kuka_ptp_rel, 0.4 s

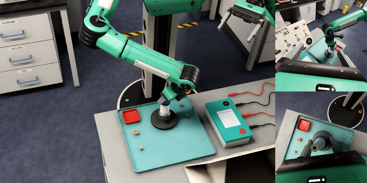R joints 90 24 -109 88 -75 95 -150, 537 -143 151, -40 -24 -88, -52 85 0, 55. L joints 47 38 -24 135 -114 80 15, 512 107 422, 54 -68 -49, -79 -61 -3, 110. Torso joints 700. Camera 1448 -444 1191, -67 14 -73, 20 98 0

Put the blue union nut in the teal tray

R: PTP_REL {A1 -0.46, A2 5.50, A3 1.30, A4 -0.29, A5 8.56, A6 -7.18, A7 23.91}
L: PTP_REL {A1 0.75, A2 -0.12, A3 0.09, A4 -0.12, A5 0.41, A6 0.45, A7 0.31}
SET_torso({t1 -4.4})
